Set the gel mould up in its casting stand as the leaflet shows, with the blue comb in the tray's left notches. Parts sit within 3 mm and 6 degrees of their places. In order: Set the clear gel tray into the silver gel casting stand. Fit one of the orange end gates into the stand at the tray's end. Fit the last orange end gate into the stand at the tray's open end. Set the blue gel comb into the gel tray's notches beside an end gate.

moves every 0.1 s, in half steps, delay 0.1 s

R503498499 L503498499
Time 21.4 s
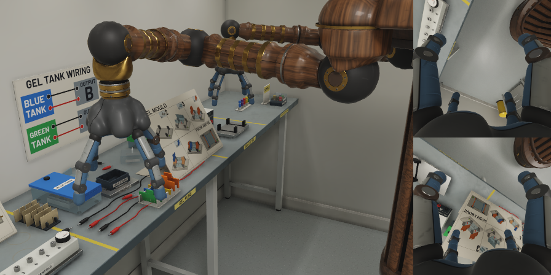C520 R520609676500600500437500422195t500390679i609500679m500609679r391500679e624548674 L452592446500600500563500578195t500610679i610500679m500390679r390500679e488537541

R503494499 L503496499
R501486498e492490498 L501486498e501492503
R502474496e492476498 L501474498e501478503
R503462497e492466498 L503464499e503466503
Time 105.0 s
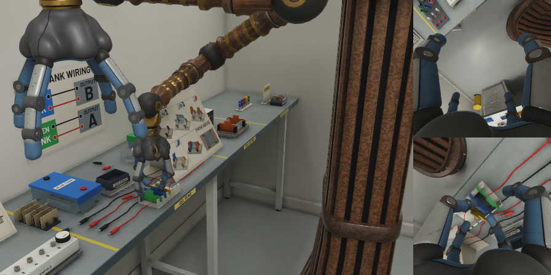C520 R449656565500600500411500546040t500470679i572500679m500530679r441500679e502561651 L445549407500600500526500597195t500610679i610500679m500390679r390500679e440493509

R502506501
R502504501
hold
hold
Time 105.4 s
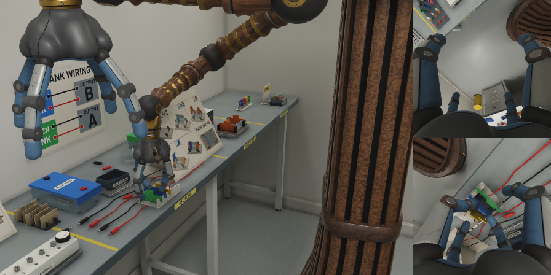C520 R449658565500600500411500546040t500470679i572500679m500530679r441500679e502562650 L445549407500600500526500597195t500610679i610500679m500390679r390500679e440493509

hold
Rt500504500m500497500
hold
Rt500504500
Rt500504500m500497500
Rt500504500m500497500
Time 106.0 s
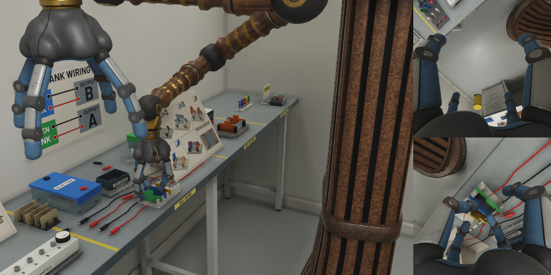C520 R449658565500600500411500546033t500474679i572500679m500527679r441500679e502562650 L445549407500600500526500597195t500610679i610500679m500390679r390500679e440493509

Rt500504500m500497500
Rt500504500m500497500
Rm500497500
Rt500503500m500497500
Rt500504499
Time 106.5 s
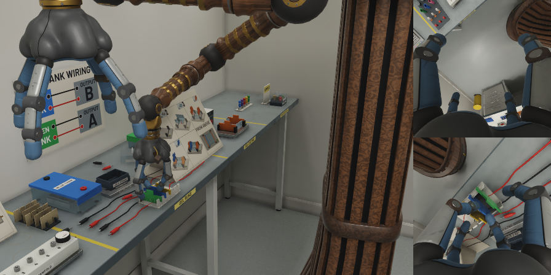C520 R449658565500600500411500546026t500479679i572500679m500524680r441500679e502562650 L445549407500600500526500597195t500610679i610500679m500390679r390500679e440493509

Rt500505498m500497500
Rt500506497
Rm500496499
R502492501t500505497m500494498
R502484501m500493497
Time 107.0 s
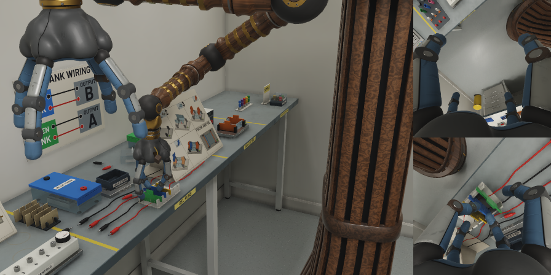C520 R449658565500600500411500546024t500481679i572500679m500524681r441500679e502562650 L445549407500600500526500597195t500610679i610500679m500390679r390500679e440493509

R504474502
R504464502
R504450502e490478508
R502438501e487470509
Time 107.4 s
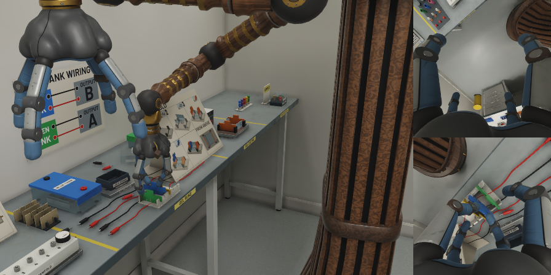C520 R449653565500600500411500546024t500481678i572500679m500525681r441500679e502560652 L445549407500600500526500597195t500610679i610500679m500390679r390500679e440493509

R502424501e486466511
R504414502e485464513
R501408503e483462512
R501408503e482460509
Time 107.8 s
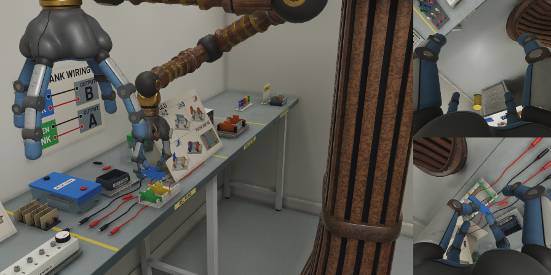C520 R449636565500600500411500546024t500481678i572500679m500525681r441500679e500553655 L445549407500600500526500597195t500610679i610500679m500390679r390500679e440493509

R505408504e484460510
R507412508502500501500e488460512
R509424513e493466515
R509436518e497470516
